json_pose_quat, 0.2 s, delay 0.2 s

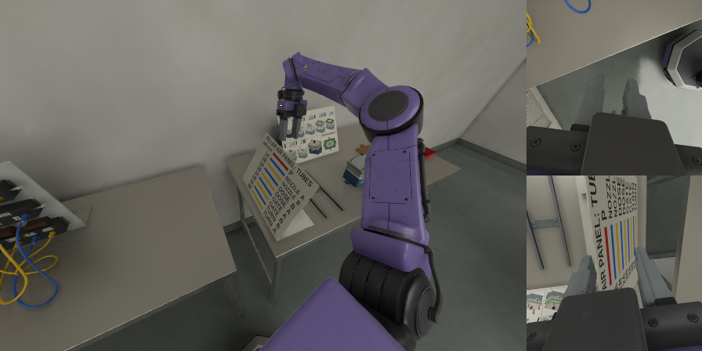R 513 -482 371, -15 16 -98, 12 98 14, 47. L 535 567 382, 19 -20 -96, -71 -71 0, 25. Base. Head -38 42. Camera 116 -50 697, 58 -46 -67, -62 -79 0
{"right": {"position": [0.513, -0.482, 0.371], "rotation": [0.080, -0.053, -0.992, -0.077], "gripper": 0.047}, "left": {"position": [0.535, 0.567, 0.382], "rotation": [0.054, 0.915, -0.380, 0.129], "gripper": 0.025}, "base": [0.000, 0.000, 0.000], "head": [-0.665, 0.734]}

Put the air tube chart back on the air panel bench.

{"right": {"position": [0.530, -0.523, 0.289], "rotation": [-0.029, -0.108, -0.961, -0.254]}, "left": {"position": [0.535, 0.566, 0.382], "rotation": [0.053, 0.915, -0.380, 0.128]}, "base": [0.000, 0.000, -0.001], "head": [-0.663, 0.735]}
